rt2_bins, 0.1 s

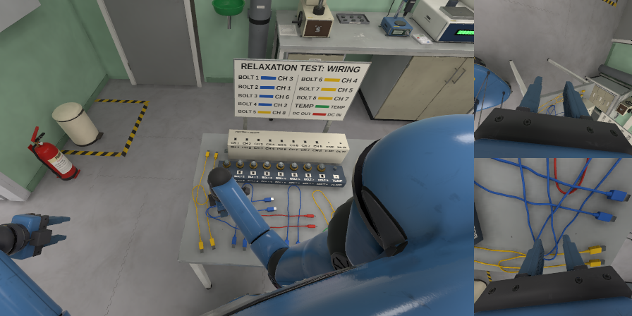R 461 -192 918, 0 0 -100, -96 27 0, 36. L 554 265 1124, 40 -31 -86, 67 -54 51, 40. Base. Head -31 52. Camera 95 -38 1756, 52 -31 -79, -51 -86 0

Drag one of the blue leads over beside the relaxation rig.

0 128 128 128 128 128 128 157 128 128 128 128 128 128 146 128 128 128 128 128
